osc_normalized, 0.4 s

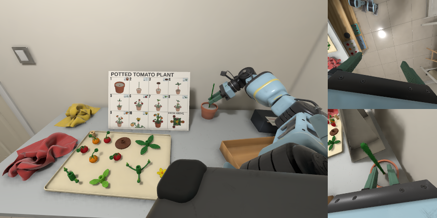R 277 -786 107, 67 21 -71, 29 -96 0, 26. L 412 339 412, 0 0 -100, 0 100 0, 110. Base. Head -60 32. Camera 175 -78 465, 42 -74 -53, -87 -50 0

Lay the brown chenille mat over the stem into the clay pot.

[-0.023, -0.007, 0.025, 0.000, 0.000, 0.000, 0.45, 0.000, 0.000, 0.000, 0.000, 0.000, 0.000, -1.00, 0.000, 0.000, 0.000, 0.000, 0.000]
